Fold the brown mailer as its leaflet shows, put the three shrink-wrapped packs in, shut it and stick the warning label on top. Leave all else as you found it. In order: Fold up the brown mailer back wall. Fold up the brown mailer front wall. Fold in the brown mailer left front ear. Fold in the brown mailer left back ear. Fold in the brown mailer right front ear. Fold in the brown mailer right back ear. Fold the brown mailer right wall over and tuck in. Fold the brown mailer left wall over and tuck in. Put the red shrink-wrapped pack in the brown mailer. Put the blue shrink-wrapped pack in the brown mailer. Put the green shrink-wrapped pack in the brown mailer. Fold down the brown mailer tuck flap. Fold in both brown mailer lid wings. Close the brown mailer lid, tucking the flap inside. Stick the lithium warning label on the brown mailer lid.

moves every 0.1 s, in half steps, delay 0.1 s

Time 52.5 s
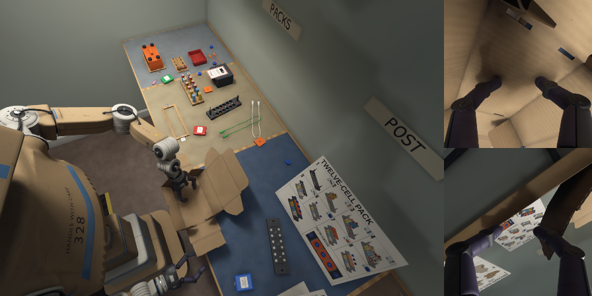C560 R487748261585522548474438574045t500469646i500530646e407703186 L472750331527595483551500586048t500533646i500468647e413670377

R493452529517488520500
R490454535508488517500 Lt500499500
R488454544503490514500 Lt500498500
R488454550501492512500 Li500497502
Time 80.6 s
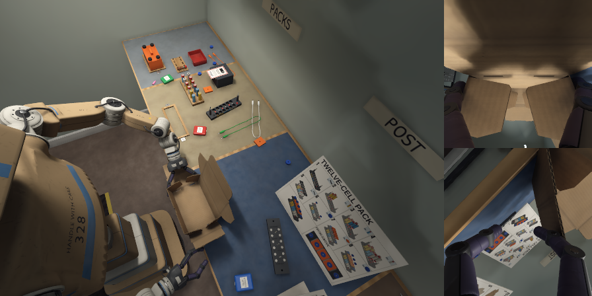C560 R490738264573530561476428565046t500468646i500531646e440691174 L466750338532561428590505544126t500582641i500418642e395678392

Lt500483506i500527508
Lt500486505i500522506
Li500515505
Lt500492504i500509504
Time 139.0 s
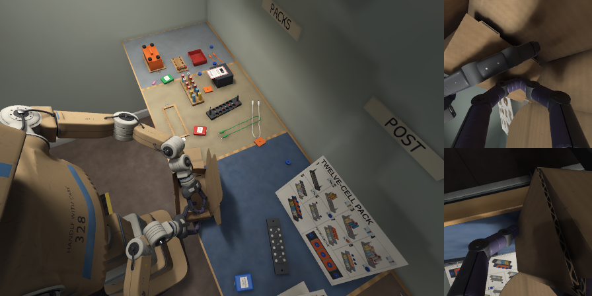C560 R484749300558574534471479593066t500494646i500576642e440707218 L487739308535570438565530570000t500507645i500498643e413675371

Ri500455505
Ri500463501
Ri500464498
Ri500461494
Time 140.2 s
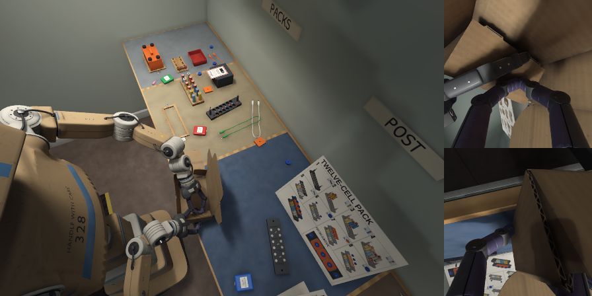C560 R484748300559573535471479593031t500489648i500536651e440707218 L486739307534571438565530570000t500507645i500498643e413675371

Rt500537475i500437462 Lt500490494i500511494
Ri500437462 Lt500497498i500502499
Lt500501500i500496502
L496496501i500496501
L495492505t500500499
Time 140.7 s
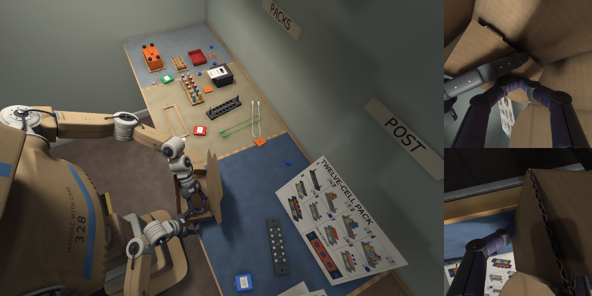C560 R484748300559573535471479593028t500490647i500535650e440707218 L486739308534571438565530570000t500509645i500496644e413675371

Rt500534478i500440466 L496488509500502500500t500494497i500506497
Ri500439465 L496482509503508497500t500482490i500525485
Rt500536476i500437462 L497474503506518492500t500473481i500537470
L497466495513538485500t500478486i500531477
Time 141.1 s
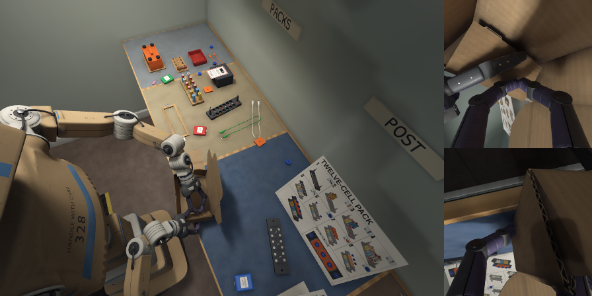C560 R484748300559573535471479593028t500490647i500535650e440707218 L486738309533571438567529569000t500507644i500495644e413674373

L497462488519552477500t500485491i500522485
L497464480521552474500t500492495i500514492
L497470472519542477500t500498498i500505497
L499484469515526484500t500505501i500495502
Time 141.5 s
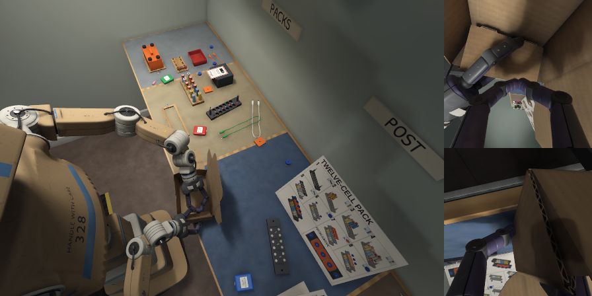C560 R484748300559573535471479593028t500490647i500535650e441707218 L485731307524574437589510545000t500507643i500496643e419664370

L499498471506512492500
L498508484
L497510495t500489495i500515492
R496498499498500500500 L496510501t500476486i500533477
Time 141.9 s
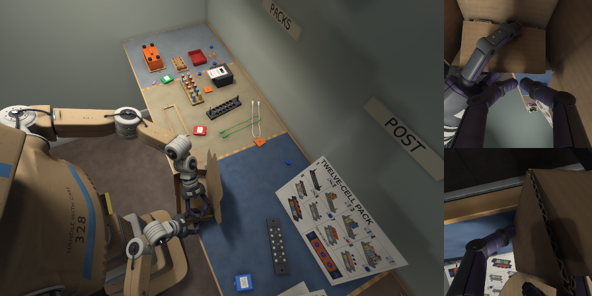C560 R484748300559573535471479593028t500490647i500535650e440707218 L486730302521577439594500534003t500511644i500492645e422661365

R496498501 L497508503t500472482i500537470
R496498501496500499500 L495506505t500479487i500529478
R496498501494500499500 L496504507t500486492i500522486
R496498501494500499500 L496506507t500493495i500513492
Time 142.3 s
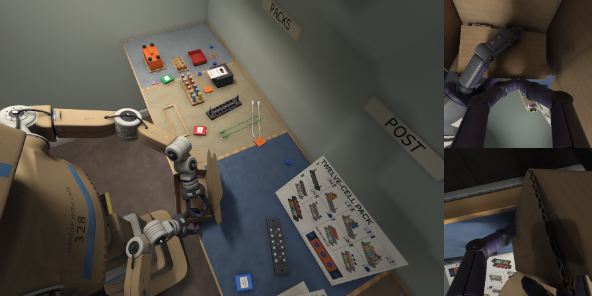C560 R484748300559574533471481594028t500490647i500535650e441706220 L486732302522576439594500534000t500506642i500496642e422662365

R498500500493500498500 L496508509502498500500t500490495i500516491
R498500500491500498500 Lt500479487i500531477
R498500500492500500500 Lt500474484i500537472
R498500500494500499500
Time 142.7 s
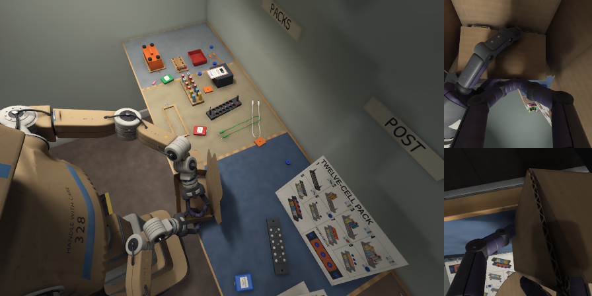C560 R484748300560574530471485594027t500490647i500534650e443705223 L486732302522576439594500534000t500506641i500495642e421663365

R498500500494500499500 Lt500474484i500538472
hold
Li500539471
L495508505t500474483
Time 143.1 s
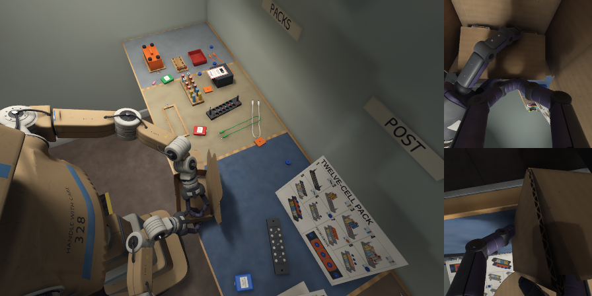C560 R484748300559575528471487595027t500490647i500534649e445705224 L486732302522576439594500534000t500504642i500495643e421663365

R498502499
Rt500534478i500441467 Li500540470
Rt500529483i500448475 Lt500473483
Rt500524487i500456482
Rt500520490i500461486
Rt500518492i500465489
Rt500516493i500467490
Rt500515494i500469492 Li500541469
Rt500514494i500471492
Rt500513495i500472493 L495510505
Ri500473493 L494514508
L494516508
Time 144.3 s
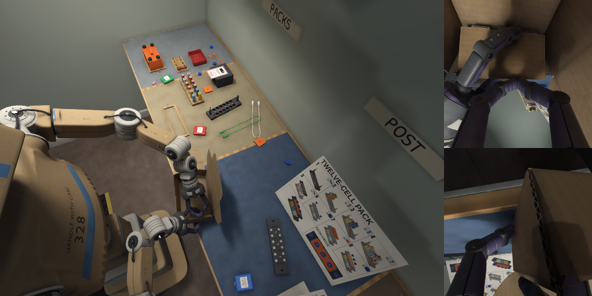C560 R484748300560575528471487595030t500489648i500535649e445705225 L486732302522576439594500534000t500504643i500495644e421663365

Rt500512495i500474494 L494518510
L494522510
L495524512
L493526512
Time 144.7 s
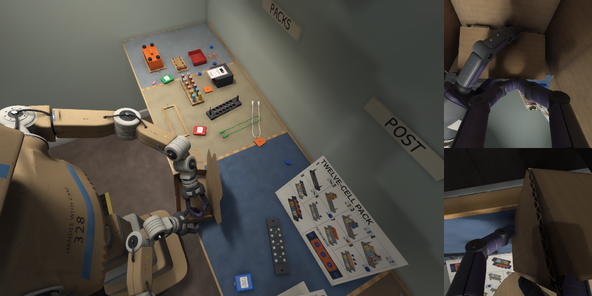C560 R484748300560575528471488595030t500489648i500535649e445705225 L486732303523575438594500534000t500504643i500495644e421663365

L493528512
hold
hold
L494520510t500482491i500533480
L494512508t500521507i500490506
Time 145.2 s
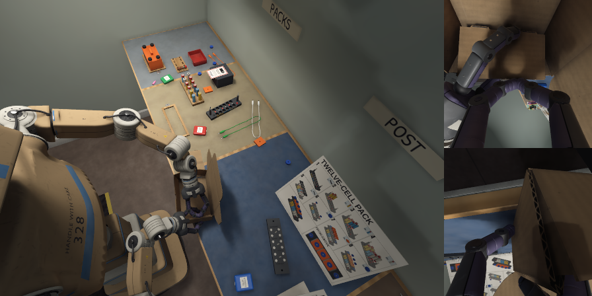C560 R484748300560575528471488595030t500489648i500535649e445705225 L486732303523575438594499534000t500504643i500495644e421663365

L495500505t500572500i500431502
L495488503t500593483i500411490
L489474505t500572477i500404477
R494502499498498499500i500478495 L490464511502494500500t500550473i500416452
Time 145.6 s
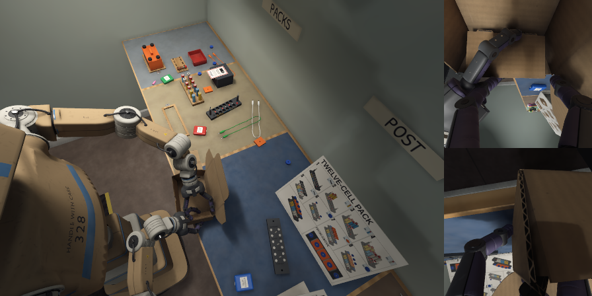C560 R484748301560575528471488595030t500485649i500533649e445704225 L485730304522576439594500534089t500561647i500455652e421662367

R498506499496496501500i500477494 L471466534500480502500t500543471i500422440
R506506499495494505500 L445474561499466502500t500525477i500436439
R510502498498492507500 L423480580497466505500e425522607
R513498493500492510500 L410494594499476506500t500530475
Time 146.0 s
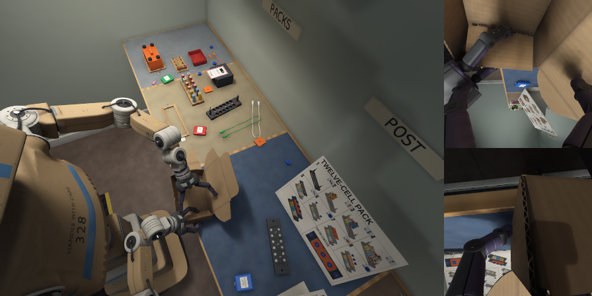C560 R483748302562573529465493593030t500486648i500532649e446704226 L483723313538575446583497555126t500590635i500423646e414665380

R509500487506494515500 L408504586500496508500t500517480
R498500499501484514500 L435496582499502502500t500505495i500498497
R498500500500484508500 L442498576498508500500t500504498i500507507
R500500500499484504500 L440500574498510499500t500503499i500509510
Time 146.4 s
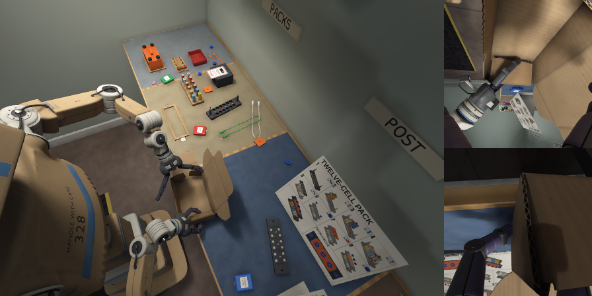C560 R486748301558574534460490591029t500486648i500532648e442706219 L468723329540576449579499562126t500599627i500387618e397666398

R500500502500484502500 L445500571496510499500i500508508
R500500500500484500500 L448502572496512499500
R500500500500486500500 L453508569495514497500i500501500
R502500500500488500500 L457512568493516498500i500498498
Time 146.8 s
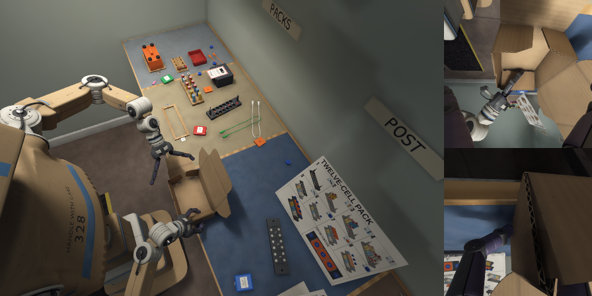C560 R486748301553575540450489586029t500487648i500533649e438707215 L455724347537574444584500555126t500601626i500400632e381664408

R502500500500488500500 L462518563493516498500
L468522553493516498500i500496496
R500500498500494500500 L482526535495510497500
L498530519498504499500
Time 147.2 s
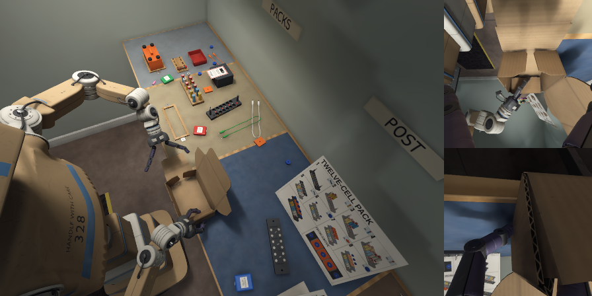C560 R487748302550575543446489583029t500487648i500533649e435708213 L447728360532570436590500545126t500601626i500401632e372662412

L516534515
L526538514
L527538510
L519532504
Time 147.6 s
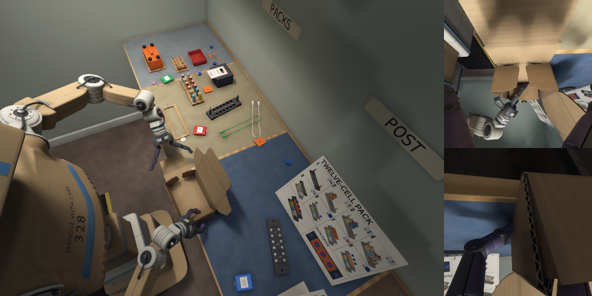C560 R487748302549575543445489583029t500487648i500533649e435708213 L450737364531569435590500543126t500601626i500402633e376665409

L513528493
L510524483
L513522476
L516518473502500500500
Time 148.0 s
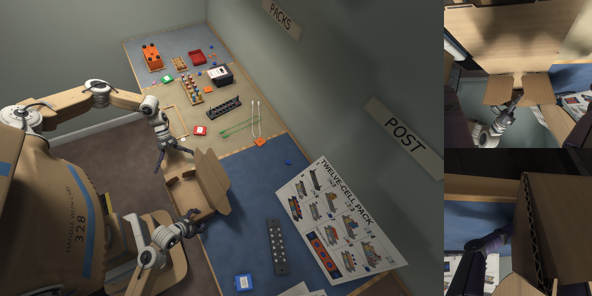C560 R487748302550575543445489583029t500487648i500533649e435708213 L454743363531569435590500544126t500601626i500402633e381668406

L514516472
L510512475
L508508475
L509508477
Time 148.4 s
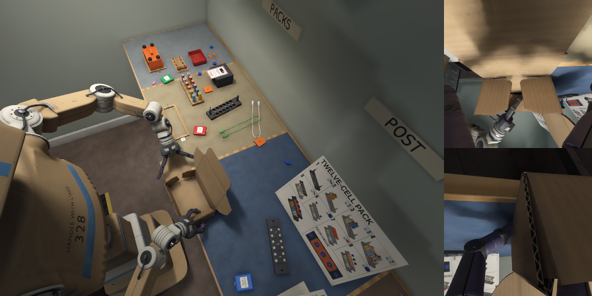C560 R487748302549575544445489583029t500487648i500533649e435708213 L457747357531569435590500543126t500601626i500402633e385671403

L509506479
L507506480
L504504483
L503502487
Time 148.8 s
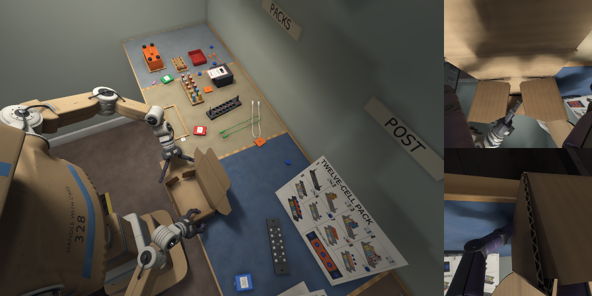C560 R487748302549575544445489583029t500487648i500533649e435708213 L459749354531569435590500543126t500601626i500402633e388673400

hold
hold
L500496498
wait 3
L499498496
Rt500513495
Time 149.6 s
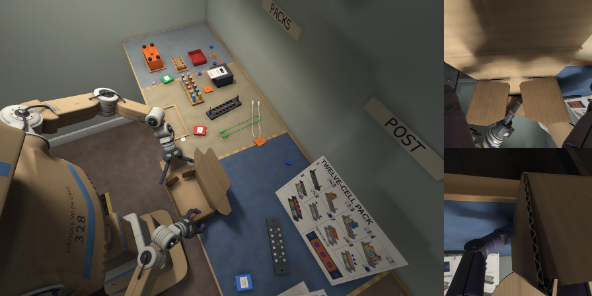C560 R487748302549575544445489583029t500487648i500533649e435708213 L459749352531569435590500543126t500601626i500402633e388673400

L499498496
L499496496
hold
hold
L502498489t500488510i500509504
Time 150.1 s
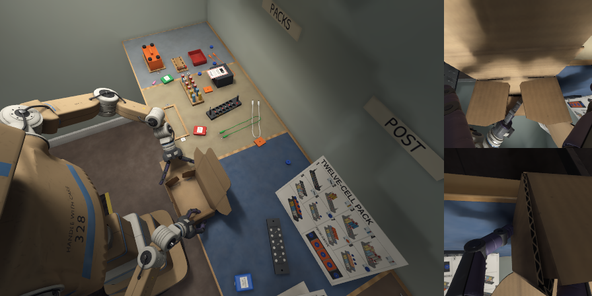C560 R487748302549575544445489583029t500487648i500533649e435708213 L460749352531569435590500543126t500601626i500402633e388673400

L505498480500498500500
L508500475500496500500t500488509i500508503
L508500473t500488509i500505502
L506500474500498500500t500490508i500514509
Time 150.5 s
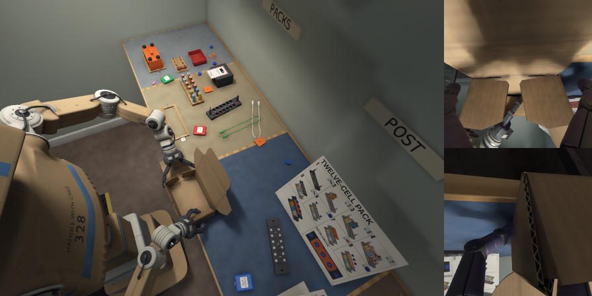C560 R487748302549575544445489583029t500487648i500533649e435708213 L461750349532569436589500545126t500590636i500411637e389674398

L505500478t500490507i500513508
L503496487500498500500t500496502i500511507
L502494491i500507503
L502490493t500492503i500518507
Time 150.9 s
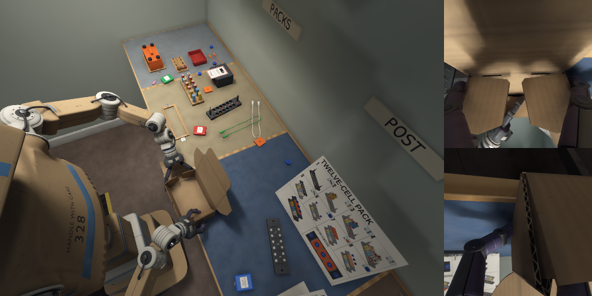C560 R487748301550575543445489583029t500487648i500532649e435708213 L462750345533569436589500546126t500580644i500417643e390676397

L504486493t500484505i500529508
L503484495t500482506i500532509
L503486495
L503486495i500530508
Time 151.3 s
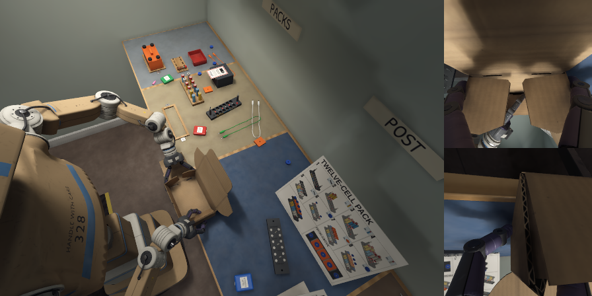C560 R487748301550575543445489583029t500486648i500532648e435708213 L462748345533569436589500546126t500577644i500421643e390675398

L501486496
L501486496
L501488498
L501488498
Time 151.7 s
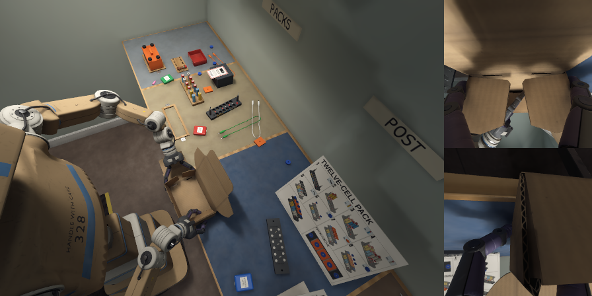C560 R487748301550575544445488583029t500485648i500531648e435708212 L462746345533569436589500546126t500577644i500421643e389674398

hold
L500492500
hold
hold
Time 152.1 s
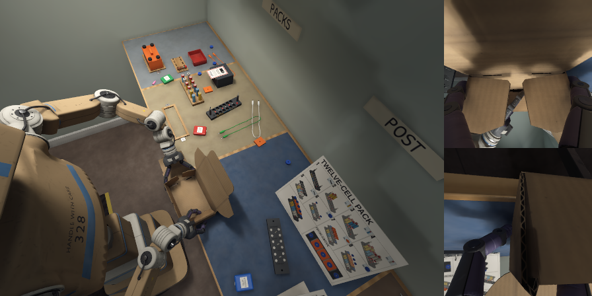C560 R487748301550575544445488583029t500485648i500531648e434708212 L462746345533569436589500546126t500577644i500421643e389674399

hold
L500498498t500472507i500547508
L500500498t500462507i500561506
L500500498t500462507i500562505
L500502498i500563505
